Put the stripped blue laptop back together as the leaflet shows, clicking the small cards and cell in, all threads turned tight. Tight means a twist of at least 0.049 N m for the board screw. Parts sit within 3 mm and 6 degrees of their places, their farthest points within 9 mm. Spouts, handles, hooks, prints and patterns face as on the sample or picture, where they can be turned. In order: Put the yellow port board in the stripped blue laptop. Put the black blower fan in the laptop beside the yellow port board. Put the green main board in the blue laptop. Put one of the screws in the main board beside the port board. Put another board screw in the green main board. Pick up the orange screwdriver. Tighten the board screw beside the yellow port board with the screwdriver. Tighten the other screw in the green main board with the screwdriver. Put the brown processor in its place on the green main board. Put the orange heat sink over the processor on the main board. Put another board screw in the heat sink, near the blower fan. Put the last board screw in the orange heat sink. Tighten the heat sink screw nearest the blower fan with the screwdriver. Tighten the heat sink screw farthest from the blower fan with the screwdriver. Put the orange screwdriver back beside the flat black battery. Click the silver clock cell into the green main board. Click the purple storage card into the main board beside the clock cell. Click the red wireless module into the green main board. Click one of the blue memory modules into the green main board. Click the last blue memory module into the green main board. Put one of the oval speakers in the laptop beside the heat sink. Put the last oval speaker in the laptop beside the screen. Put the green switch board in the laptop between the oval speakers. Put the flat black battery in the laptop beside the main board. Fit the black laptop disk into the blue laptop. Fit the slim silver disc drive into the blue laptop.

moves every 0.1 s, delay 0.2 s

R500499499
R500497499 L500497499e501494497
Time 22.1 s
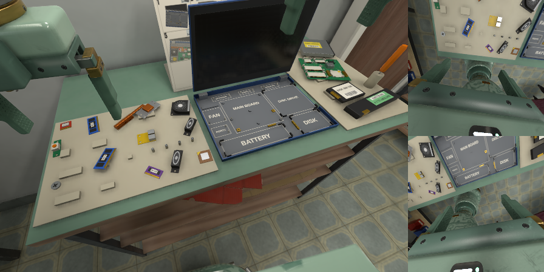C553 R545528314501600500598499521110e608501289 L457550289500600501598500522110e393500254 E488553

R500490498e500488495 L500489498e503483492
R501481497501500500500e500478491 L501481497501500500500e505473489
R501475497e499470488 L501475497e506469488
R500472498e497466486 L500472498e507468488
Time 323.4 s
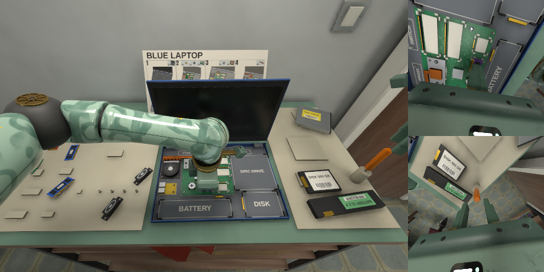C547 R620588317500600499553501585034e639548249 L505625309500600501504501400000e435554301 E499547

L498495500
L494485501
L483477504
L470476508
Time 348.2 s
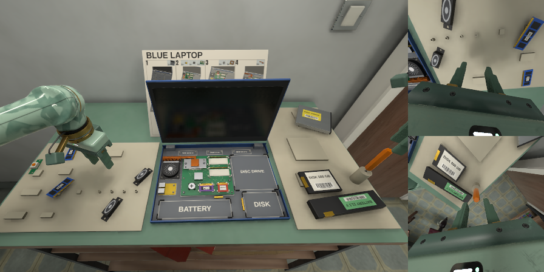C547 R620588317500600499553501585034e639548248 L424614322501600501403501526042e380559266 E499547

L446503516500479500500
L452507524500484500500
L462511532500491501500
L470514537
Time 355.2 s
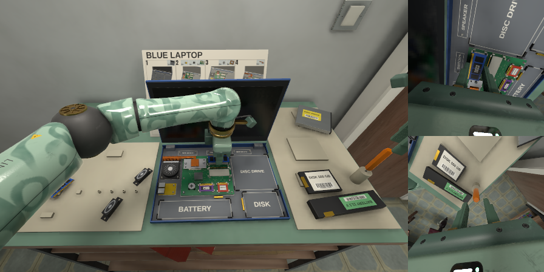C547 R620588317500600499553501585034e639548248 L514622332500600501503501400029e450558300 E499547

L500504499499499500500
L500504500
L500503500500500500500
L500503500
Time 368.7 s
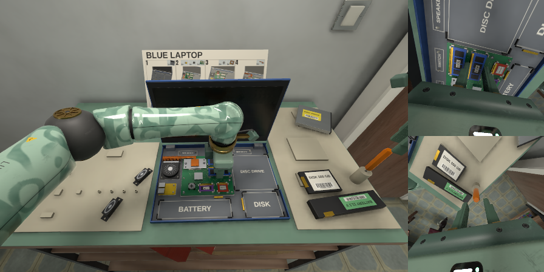C547 R620588317500600499553501585034e639548248 L515625322500600501504501400029e446560300 E499547

hold
hold
L499499500500500500510
L499499500500500500507
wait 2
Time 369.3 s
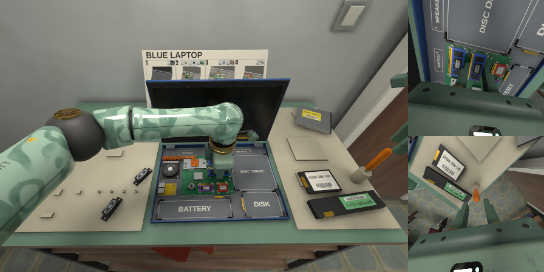C547 R620588317500600499553501585034e639548248 L515625322500600501504501400029e446560300 E499547

L500499500
L500495499
L501491499500500500464
L501493499
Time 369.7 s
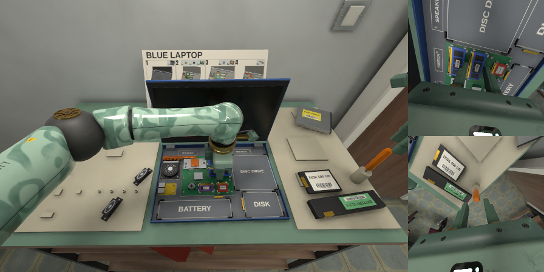C547 R620588317500600499553501585034e639548248 L514625322500600500504500400036e446560300 E499547

hold
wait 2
L500501499
L500504499
L500505500
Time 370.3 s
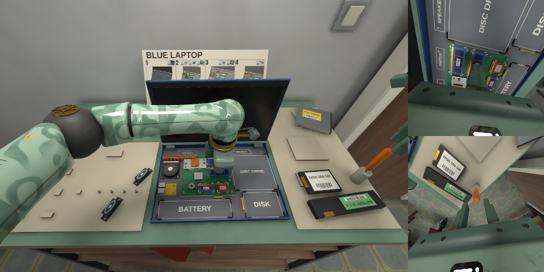C547 R620588317500600499553501585034e639548248 L515623321500600500504500400000e446559300 E499547

L500504500
L500502500
hold
hold
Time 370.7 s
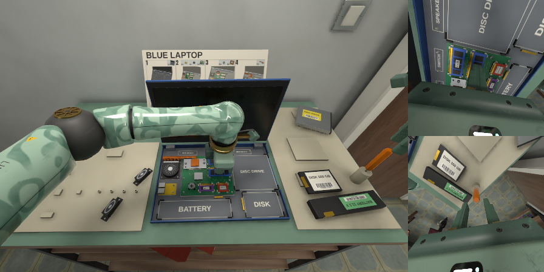C547 R620588317500600499553501585034e639548248 L515624322500600500504500400000e447560300 E499547

L499503499
L499504499
L499506499
L499508499
L499510499
L499512499
L499513499
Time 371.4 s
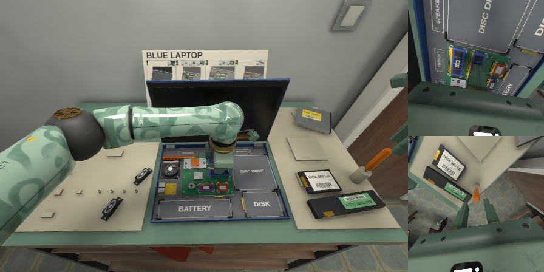C547 R620588317500600499553501585034e639548249 L515624322500600501504501400000e446560300 E499547

L499514499
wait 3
L500510499
L499505499
L498496499
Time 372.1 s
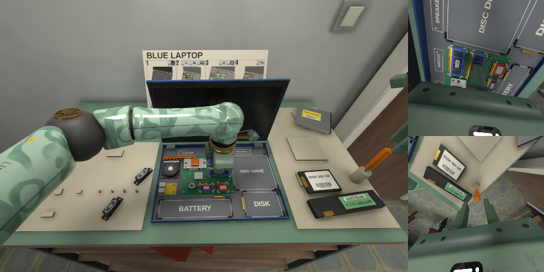C547 R620588317500600499553501585034e639548249 L515625322500600501504501400000e447561300 E499547

L495486499499501499500
L485477499499503498500
L472477498498506497500
L458482498497511495500e451499495
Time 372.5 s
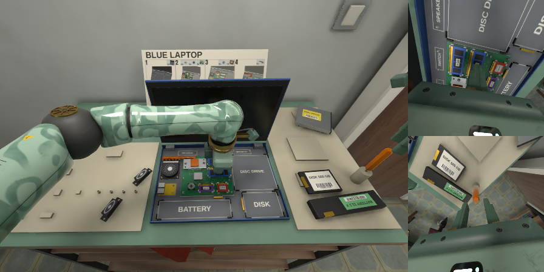C547 R620588317500600499553501585034e639548248 L514622321501600500503500400000e445559300 E499547

L447487497496516493540
L441494497495520490540
L440498496495522489540
L440500496496522488525
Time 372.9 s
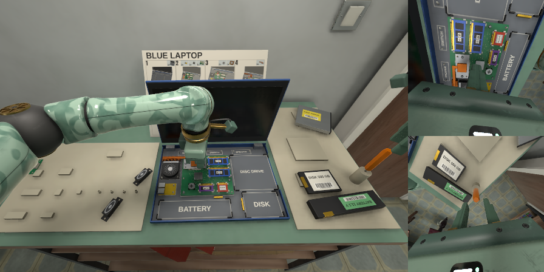C547 R620588317500600499553501585034e639548248 L497614321508600496488497401000e425558298 E499547

L440502496497521488500
L444505497498518490500
L450508497498514492500
L464510498499509495500
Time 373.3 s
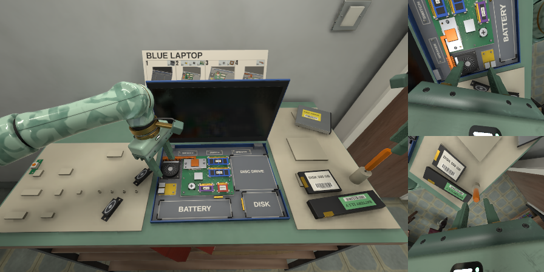C547 R620588317500600499553501585034e639548248 L472614319522597486456497410055e400563286 E499547

L479511499500504497500
L491509499500502499500
L498506499
hold
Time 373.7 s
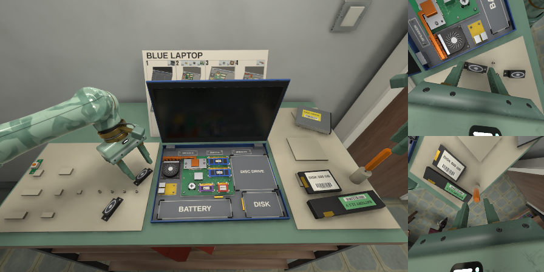C547 R620588317500600499553501585034e639548248 L455618318528594481443501418055e390565276 E499547

hold
L500500500
hold
hold
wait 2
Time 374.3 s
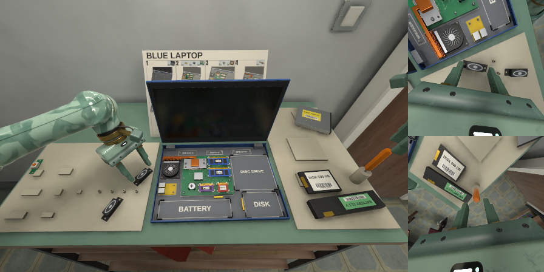C547 R620588317500600499553501585034e639548248 L455620318528594481443501418055e390566276 E499547

L500502500
L500505500
L500508499
L500509499
L500508500
L500506500500499500500
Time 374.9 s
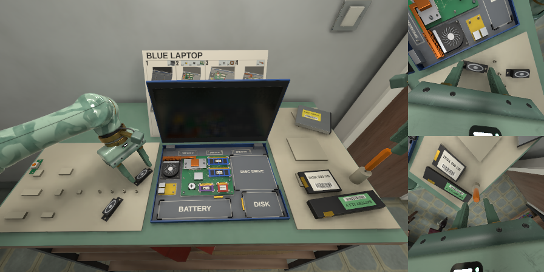C547 R620588317500600499553501585034e639548248 L455622318528594481443501418055e390567276 E499547

hold
hold
L500499500500500500460
L500499500500500500460
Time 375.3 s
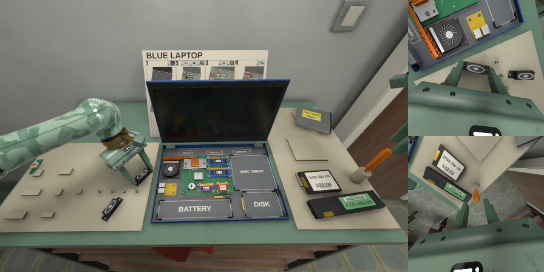C547 R620588317500600499553501585034e639548248 L455625318528594481443501418055e391568275 E499547

L500500500500500500460
L500500499500500500490
L500500499500500500490
L500500500500500500490
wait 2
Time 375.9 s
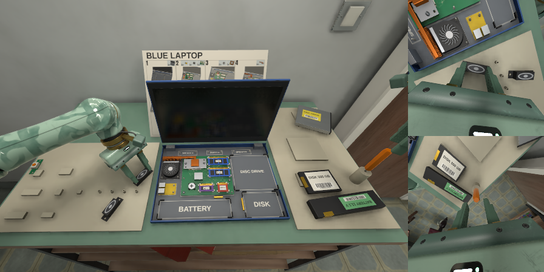C547 R620588317500600499553501585034e639548248 L455625318528594481443500418043e391568275 E499547

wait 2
L500497499
L500495499
L501491500500499501500
L503487502500497501500
L510484507500489504500
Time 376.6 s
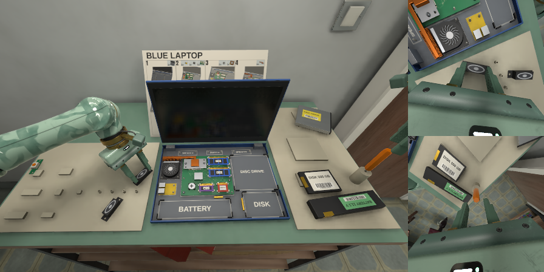C547 R620588317500600499553501585034e639548248 L455624318528594481443500418043e391568276 E499547

L517483513500479507500
L523486516500469509500
L525490517501462509500
L522494515502457508500
